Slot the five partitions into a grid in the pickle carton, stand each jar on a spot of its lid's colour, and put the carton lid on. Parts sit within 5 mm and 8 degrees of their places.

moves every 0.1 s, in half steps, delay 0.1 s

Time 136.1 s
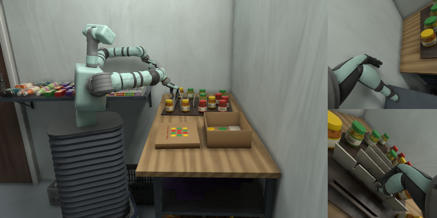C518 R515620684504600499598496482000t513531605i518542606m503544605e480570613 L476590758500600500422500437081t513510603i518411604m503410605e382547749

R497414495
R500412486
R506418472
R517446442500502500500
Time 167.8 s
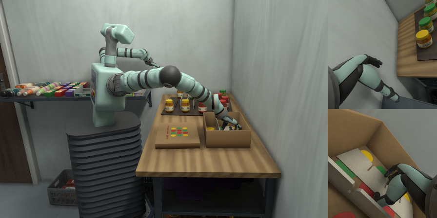C518 R578637550497600500600503493032t513510591i513571591m505537556e504552517 L482595757500600500418500443081t513510603i518411604m503410605e388545745

R499482498
R497480499
R496476498
R497470499
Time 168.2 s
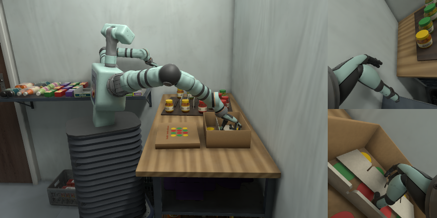C518 R578634550496600500600504493032t513510592i513571591m505537554e503550517 L482595756500600500418500443081t513510603i518411604m503410605e388546745

R498464501
R499458498
R497454499
R497452499
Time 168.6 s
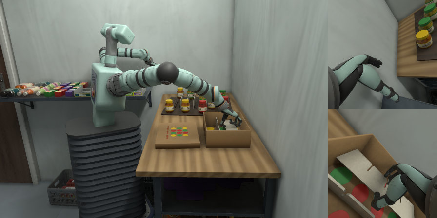C518 R578626550496600500600504493032t513510592i513571591m505537554e500548515 L482595756500600500418500443081t513510603i518411604m503410605e388546745

R499452498
R498452501
R497452499
R499454498
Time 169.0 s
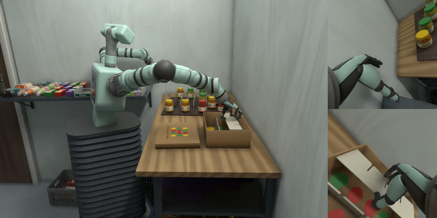C518 R578615550496600500600504493032t513510592i513571591m505537554e497545513 L482595756500600500418500443081t513510603i518411604m503410605e388546745

R499456498
R497462499
R497478499
R498490501
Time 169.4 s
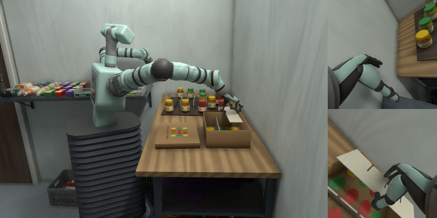C518 R578607550496600500600504493032t513510592i513571591m505537554e495544512 L482595756500600500418500443081t513510603i518411604m503410605e388546745

hold
hold
R494498499500490500500
R493500500500480500500
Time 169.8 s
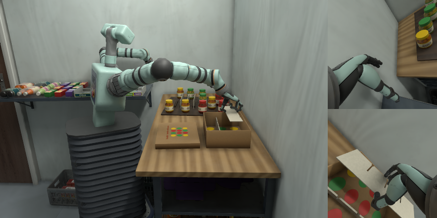C518 R578607550496600500600504494032t513510592i513571591m505537554e495544512 L482595756500600500418500443081t513510603i518411604m503410605e388546745

R491500501500472500500
R487500501503468501500
R487500501503464501500
R487500501501464502500
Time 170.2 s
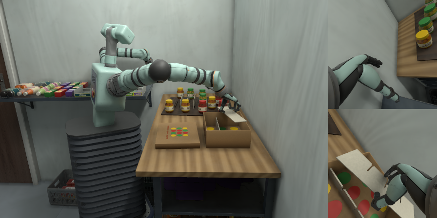C518 R576608551496600500599504516032t513510592i513571591m505537554e493545510 L482595756500600500418500443081t513510603i518411604m503410605e388546745

R487500501500464500500
R488500503502462499500
R488500503503462501500e500498500
R487502501501464502500
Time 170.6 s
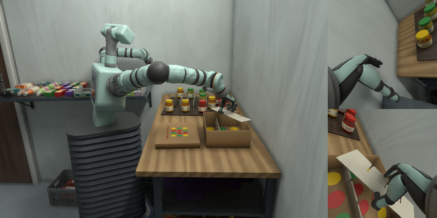C518 R573608551496600499590504544032t513510592i513571591m505537554e491546508 L482595756500600500418500443081t513510603i518411604m503410605e388546745

R487500501500464500500
R487500501500464500500
R487500501501464502500
R488500503503462501500
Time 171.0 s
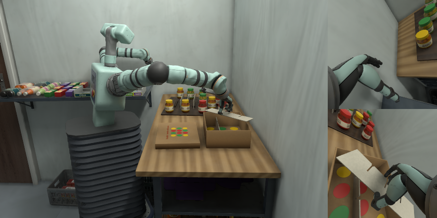C518 R571609552496600499575504566032t513510592i513571591m505537554e491546508 L482595756500600500418500443081t513510603i518411604m503410605e388545745

R488500503502462499500
R487500501500464500500
R485500502501464502500
R485500502501464502500
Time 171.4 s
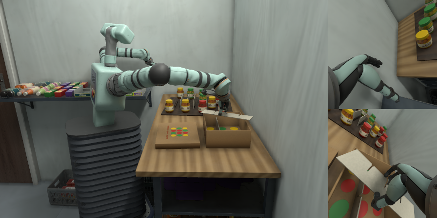C518 R568610552496600498553504585032t513510592i513571591m505537554e493548508 L482595756500600500418500443081t513510603i518411604m503410605e388545745

R489500502500468500500
R491502501502474499500
R493512500500486500500
R496518500500496500500
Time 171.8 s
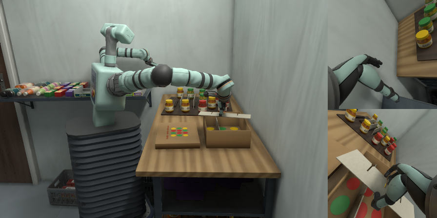C518 R567611553496600498533503594032t513510592i513571591m505537554e495549510 L482595756500600500418500443081t513510603i518411604m503410605e388545745

R497512499
R497502499500500500500
hold
hold
hold
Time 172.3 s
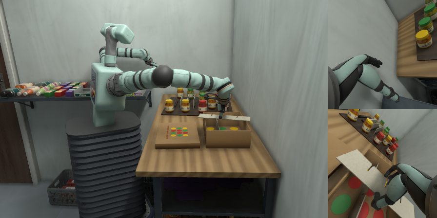C518 R566614553496600498532503595032t513510592i513571591m505537554e496550510 L482595756500600500418500443081t513510603i518411604m503410605e388545745

R500502500
R499506498
R497506499
R497504499
hold
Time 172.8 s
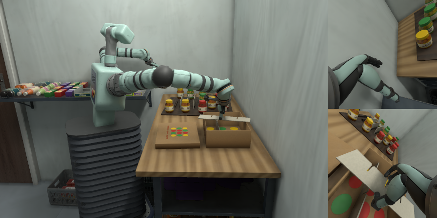C518 R566615553496600498532503595032t513510592i513571591m505537554e496551510 L482595756500600500418500443081t513510603i518411604m503410605e388545745

R498498501
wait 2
Ri500495500
Rt500501500i500498500
Rt500499500i500500501
Rt500498500i500502502
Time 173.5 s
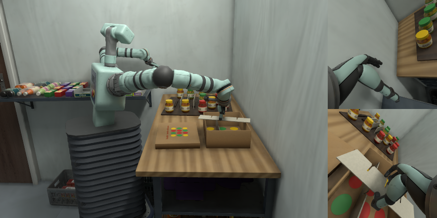C518 R566616553496600498532503595032t513510592i513571591m505537554e496551510 L482595756500600500418500443081t513510603i518411604m503410605e388545745

Rt500497501i500503503
Rt500497502i500504504
Rt500494505i501506507m500500501
Rt500492509i500508511m500500504
Rt501492510i500505508m500500505
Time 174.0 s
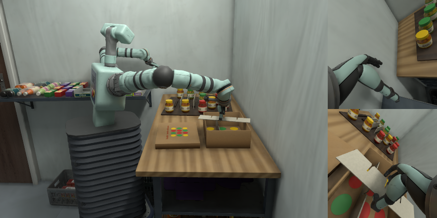C518 R566616553496600498532503595039t513506594i513576596m505537554e496551510 L482595756500600500418500443081t513510603i518411604m503410605e388545745

Rt500495507m500500505
Ri500498500m500500504
R497494499m500500503
R497480499m500500502
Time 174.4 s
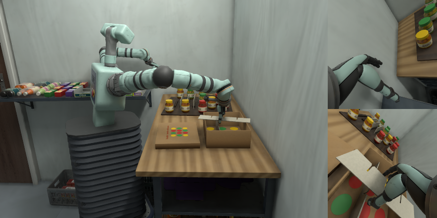C518 R566616553496600498532503595049t513498604i513581604m505537560e496551510 L482595756500600500418500443081t513510603i518411604m503410605e388545745

R497466499
R497458499e498484504
R497456499
R498458501
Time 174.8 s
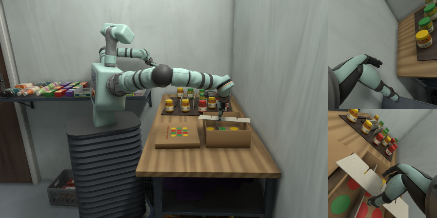C518 R566610553496600498532503595048t513498604i513581604m505537562e495549510 L482595756500600500418500443081t513510603i518411604m503410605e388545745

R499466498
R499480498
hold
hold
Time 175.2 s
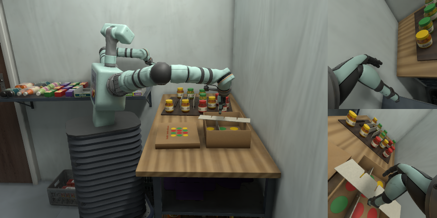C518 R566603553496600498532503595049t513498604i513581604m505537562e494547510 L482595756500600500418500443081t513510603i518411604m503410605e388545745

hold
Rm500500501
R497496499t500498500i501502501m500501510
Rt500495500i503506501m499509527
Rt500493500i505507500m498533540
Rt500493499i504505499m499550532
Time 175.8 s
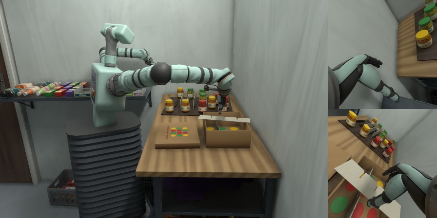C518 R566603553496600498532503595055t513495604i514586605m504539580e494547510 L482595756500600500418500443081t513510603i518411604m503410605e388545745

Rm500539517
Rm500526503
Rm500511500
hold
